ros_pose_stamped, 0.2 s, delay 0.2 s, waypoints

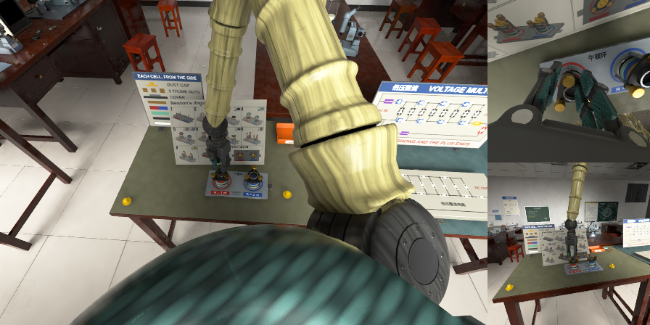R 595 -304 82, -1 0 -100, -95 -32 1, 34. Base. Head -38 54. Camera 109 -46 833, 47 -36 -81, -62 -79 0
pose: {position: {x: 0.5951, y: -0.3044, z: 0.0823}, orientation: {x: 0.812, y: -0.584, z: -0.005, w: 0.004}}
gripper: {position: 0.0343}
base: {forward: 0.0000, left: 0.0000, turn_left: 0.000}
head: {pan: -0.663, tilt: 0.937}

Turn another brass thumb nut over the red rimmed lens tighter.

pose: {position: {x: 0.5962, y: -0.3038, z: 0.0820}, orientation: {x: 0.893, y: -0.451, z: -0.004, w: 0.005}}
gripper: {position: 0.0003}
